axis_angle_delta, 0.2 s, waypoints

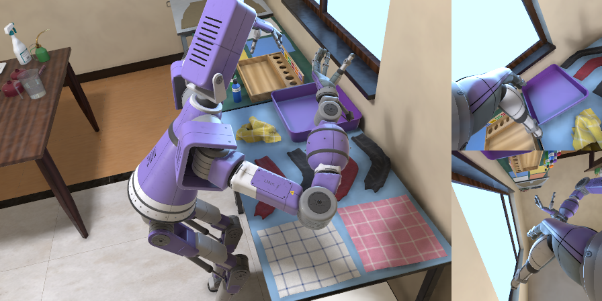R 527 50 1265, 62 44 65, -32 90 -30, 96, tips 15 -12 123, 21 106 124, 4 106 125, -13 107 122. L 381 440 1136, 0 0 -100, -100 0 0, 96, tips 15 12 123, 21 -106 124, 4 -106 125, -13 -107 122. Base. Camera 80 -982 1876, 3 75 -66, 98 -16 -13

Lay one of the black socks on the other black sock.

right position: 6.5 -5.9 -10.0; rotation: 0.09 0.93 -0.35 34.3; thumb: 0.0 0.0 0.0; index: 0.0 0.0 0.0; ring: 0.0 0.0 0.0
left position: 0.0 0.0 0.0
